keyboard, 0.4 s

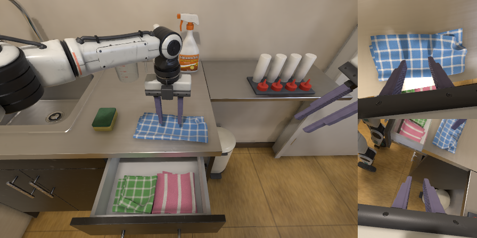R 325 309 289, -50 86 7, -18 -18 97, 28. L -30 413 399, 0 100 0, 100 0 -4, 53. Base. Head 0 46. Camera 1371, 0 72 70, 100 0 0

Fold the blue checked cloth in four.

L> f5 w1
